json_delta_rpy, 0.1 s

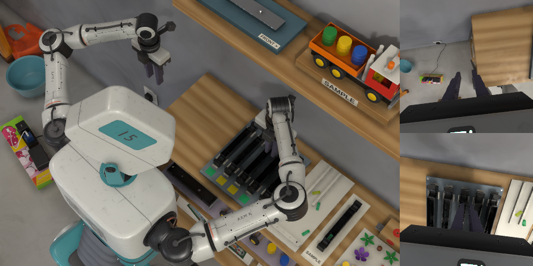R 535 -158 47, 0 0 -100, 3 -100 0, 14. L 438 281 132, 0 0 -100, 3 -100 0, 35. Base. Camera -254 -656 1734, 35 37 -86, 70 -71 -2

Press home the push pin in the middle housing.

{"right": {"position": {"x": -0.2, "y": 0.5, "z": -2.2}}}
